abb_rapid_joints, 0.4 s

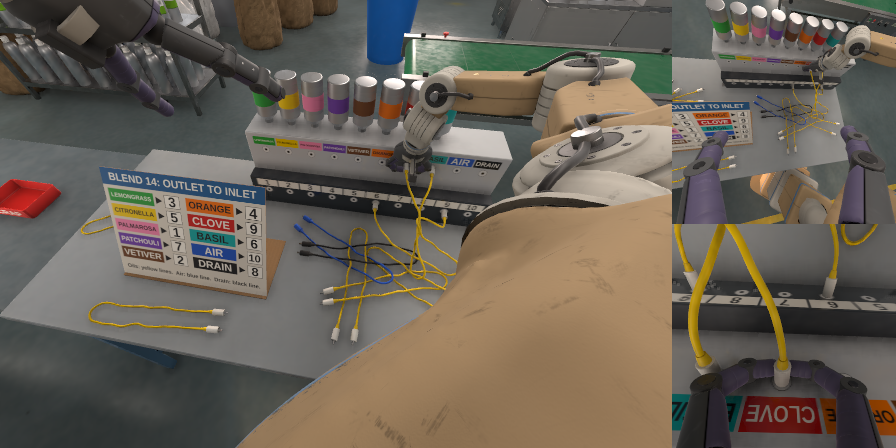R joints 48 78 -64 89 -62 -28 58, 356 -626 169, 24 -32 -92, 81 58 0, 7, tips 0 -14 128, 0 10 129. L joints 138 -10 -105 71 -35 41 -120, 366 -166 554, 11 -57 -82, -83 -51 25, 126, tips 0 75 146, 0 -74 147. Torso joints 664. Base. Head -45 52. Camera 68 -58 706, 43 -43 -79, -71 -71 0
T_ROB_R: MoveAbsJ [48.1,78.4,-63.6,88.5,-62.0,-28.0,57.9], vmax, fine, tool0;
T_ROB_R: g_MoveTo 7.0;
T_ROB_R: Set_thumb [0.0,-13.9,127.9];
T_ROB_R: Set_index [0.0,9.7,128.6];
T_ROB_L: MoveAbsJ [137.9,-10.1,-104.9,71.0,-35.4,41.1,-119.8], vmax, fine, tool0;
T_ROB_L: g_MoveTo 126.1;
T_ROB_L: Set_thumb [0.0,74.5,146.0];
T_ROB_L: Set_index [0.0,-74.1,146.5];
Set_torso [664.2];
Set_base [0.0,0.0,0.0];
Set_head [-45.0,52.1];

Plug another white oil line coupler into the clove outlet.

T_ROB_R: MoveAbsJ [48.1,78.3,-63.6,88.4,-62.1,-27.9,57.8], vmax, fine, tool0;
T_ROB_R: g_MoveTo 12.6;
T_ROB_R: Set_thumb [0.0,-18.2,128.1];
T_ROB_R: Set_index [0.0,13.1,129.1];
Set_base [-0.2,0.2,0.0];
